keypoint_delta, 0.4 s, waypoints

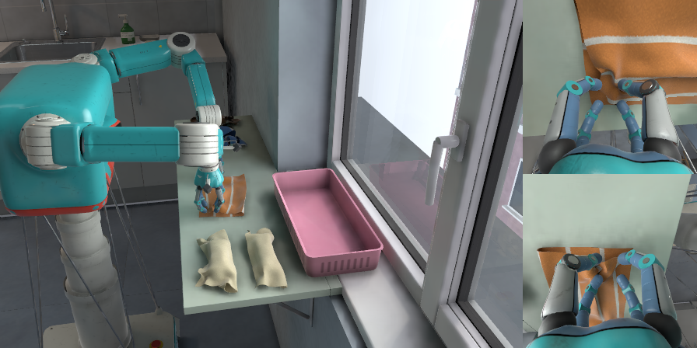R -157 744 1206, -1 100 -1, -75 0 66, 35, tips 0 -24 123, 24 0 123, 0 24 123, -24 0 123. L -172 747 1394, -2 100 0, 74 1 -67, 35, tips 0 24 123, 24 0 124, 0 -24 123, -24 0 123. Base. Camera 768, 0 47 88, 100 1 0

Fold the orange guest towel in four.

R516432460496500502503500496t500500500i500500500m500500500r500500500 L516432526496500504503500498t500500500i500500500m500500500r500500500 B500500500
